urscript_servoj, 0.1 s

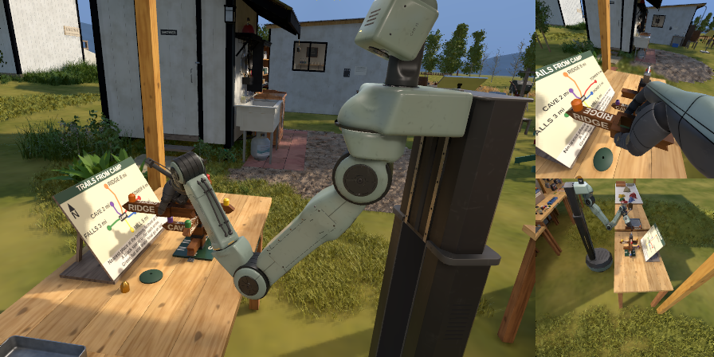R joints 25 30 119 -34 -108 65, 584 -345 283, 49 -14 -86, -23 -97 4, 22, tips 19 32 148, 19 91 149, 8 54 76, -14 51 68. Torso joints 550. Base. Camera 341 668 740, -8 -94 -33, -100 7 5
servoj([0.4383, 0.5282, 2.0788, -0.5855, -1.8786, 1.1374])
rq_move(207)
set_thumb([0.019, 0.032, 0.148])
set_index([0.019, 0.091, 0.149])
set_middle([0.008, 0.054, 0.076])
set_ring([-0.014, 0.051, 0.068])
set_torso([0.550])
set_base([0.000, 0.000, 0.0000])

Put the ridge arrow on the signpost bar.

servoj([0.5277, 0.6005, 2.0851, -0.5334, -1.9218, 1.0561])
rq_move(241)
set_thumb([0.026, 0.081, 0.124])
set_index([0.031, 0.029, 0.120])
set_middle([0.008, 0.053, 0.076])
set_ring([-0.014, 0.050, 0.068])
set_base([0.000, 0.000, -0.0004])
